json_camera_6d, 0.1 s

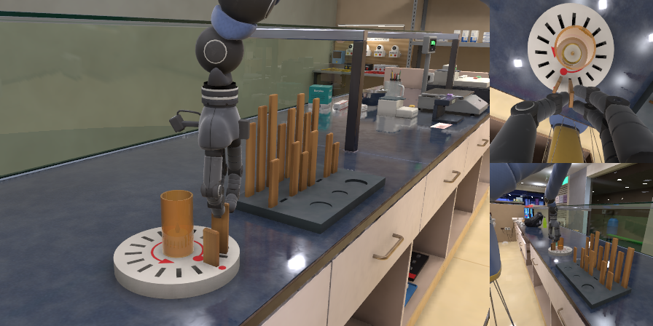R -43 71 791, -1 95 32, 22 -31 93, 3, tips 0 -14 176, 15 12 178, -15 12 178. Base. Camera 423, 2 -96 -28
{"arm": {"position": [-0.043, 0.071, 0.791], "rotation": [-0.975, -0.083, 0.207, 0.223, -0.306, 0.926], "gripper": 0.003, "thumb": [0.000, -0.014, 0.176], "index": [0.015, 0.012, 0.178], "middle": [-0.015, 0.012, 0.178]}, "base": [0.000, 0.000, 0.000]}

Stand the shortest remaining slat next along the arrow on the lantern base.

{"arm": {"position": [-0.044, 0.076, 0.792], "rotation": [-0.975, -0.082, 0.205, 0.220, -0.306, 0.926], "gripper": 0.000, "thumb": [0.000, -0.004, 0.172], "index": [0.015, 0.003, 0.175], "middle": [-0.015, 0.004, 0.174]}, "base": [0.000, 0.000, 0.000]}
